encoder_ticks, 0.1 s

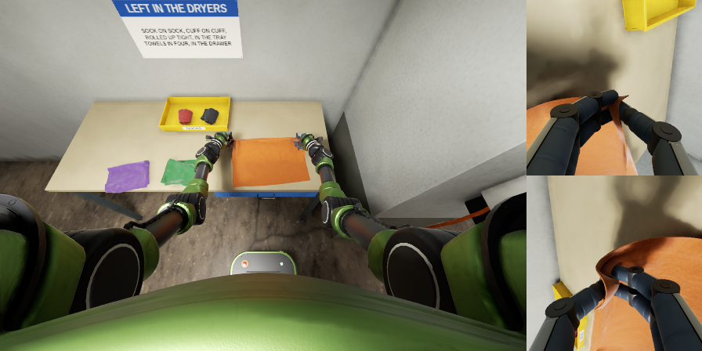R joints 6 22 46 114 -31 59, 748 -188 926, 62 27 -74, -68 -29 -68, 0, tips 0 -5 145, 12 5 147, -12 5 147. L joints 5 24 43 117 -31 55, 757 181 926, 63 -26 -73, 68 -29 68, 0, tips 0 4 145, 12 -4 147, -12 -4 147. Torso joints 798. Base. Head 0 63. Camera 99 0 1784, 45 0 -89, 0 -100 0
2112,2300,2571,3340,1691,2719,0,0,-5,145,12,5,147,-12,5,147,2100,2323,2532,3381,1697,2676,0,0,4,145,12,-4,147,-12,-4,147,798,0,0,2048,2048,2765

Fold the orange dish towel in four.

2111,2314,2543,3364,1685,2691,0,0,18,132,12,-13,138,-12,-14,137,2100,2343,2496,3405,1689,2649,0,0,-20,131,12,15,137,-12,16,136,798,0,0,2048,2049,2764
